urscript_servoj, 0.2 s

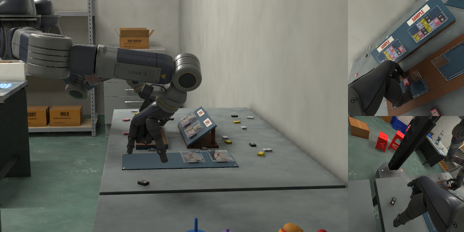R joints 62 85 -96 62 116 -108 -130, 413 -388 77, -1 0 -100, -69 72 0, 71, tips 15 -12 123, 15 104 124, 6 44 74, -10 40 66, -22 39 59. L joints 58 48 -85 110 30 -86 44, 457 182 22, -14 -1 -99, -99 -2 14, 11, tips 18 -29 107, 17 -64 109, 6 -45 65, -10 -42 57, -22 -41 53. Torso joints 507. Base. Camera 374 -1601 407, 9 98 -19, 100 -9 0
servoj([1.0773, 1.4912, -1.6830, 1.0871, 2.0313, -1.8763, -2.2758]) # right
rq_move(66) # right
set_thumb([0.015, -0.012, 0.123]) # right
set_index([0.015, 0.104, 0.124]) # right
set_middle([0.006, 0.044, 0.074]) # right
set_ring([-0.010, 0.040, 0.066]) # right
set_little([-0.022, 0.039, 0.059]) # right
servoj([1.0070, 0.8337, -1.4895, 1.9266, 0.5289, -1.4995, 0.7630]) # left
rq_move(226) # left
set_thumb([0.018, -0.029, 0.107]) # left
set_index([0.017, -0.064, 0.109]) # left
set_middle([0.006, -0.045, 0.065]) # left
set_ring([-0.010, -0.042, 0.057]) # left
set_little([-0.022, -0.041, 0.053]) # left
set_torso([0.507])
set_base([0.000, 0.000, 0.0000])

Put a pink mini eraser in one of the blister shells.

servoj([1.0786, 1.4915, -1.6828, 1.0891, 2.0315, -1.8761, -2.2752]) # right
rq_move(67) # right
set_thumb([0.016, -0.012, 0.123]) # right
set_index([0.015, 0.105, 0.124]) # right
set_middle([0.006, 0.043, 0.074]) # right
set_little([-0.021, 0.039, 0.059]) # right
servoj([1.1445, 0.7538, -1.6020, 2.0038, 0.3859, -1.3744, 0.7627]) # left
rq_move(255) # left
set_thumb([0.018, -0.031, 0.105]) # left
set_index([0.018, -0.060, 0.107]) # left
set_ring([-0.011, -0.043, 0.057]) # left
set_little([-0.021, -0.040, 0.053]) # left
set_base([0.000, 0.000, 0.0002])
